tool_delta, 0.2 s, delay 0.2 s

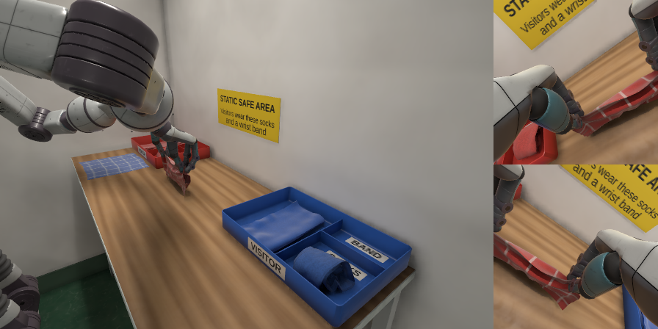R -221 360 903, 3 100 3, 77 -4 63, 0, tips 22 47 154, 32 63 155, 6 59 154. L -334 357 1060, 5 100 3, -83 6 -55, 0, tips 20 -47 154, 30 -62 155, 5 -60 154. Base. Camera 477, 0 36 93, 100 -1 0

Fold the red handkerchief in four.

R501494475518500500500t504535485i497478489m501491495 L500506475481500500500t506464484i498523489m501510495 B500500500
